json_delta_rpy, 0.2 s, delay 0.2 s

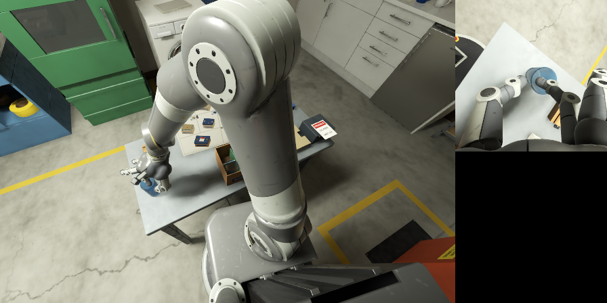R 341 357 99, -11 37 -92, 70 69 20, 16, tips 0 -21 176, 30 119 162, 0 19 178, -30 124 157. Base. Camera 7 140 773, 52 -13 -84, -24 -97 0

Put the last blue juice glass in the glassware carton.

{"arm": {"grip": 0.01, "thumb": {"thumb_x": 0.0, "thumb_y": 2.9, "thumb_z": 0.0}, "middle": {"middle_x": 0.0, "middle_y": -3.4, "middle_z": 0.1}}}
